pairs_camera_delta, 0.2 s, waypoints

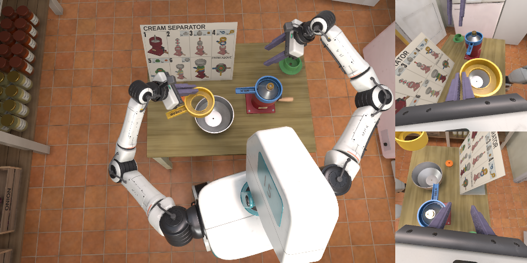R 287 -310 1081, -44 15 89, 12 -97 22, 60. L -16 -165 1043, 64 -15 75, 44 87 -20, 7. Base. Camera 1979, 0 -23 -97

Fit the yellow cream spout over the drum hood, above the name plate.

R: position x=+0 y=-4 z=+0 rotation rx=+0.0 ry=+0.0 rz=+2.1 | L: position x=+4 y=-2 z=-8 rotation rx=-0.5 ry=-0.5 rz=-1.9 grip=-7 | base forward=+0 left=+0 turn_left=+0.0
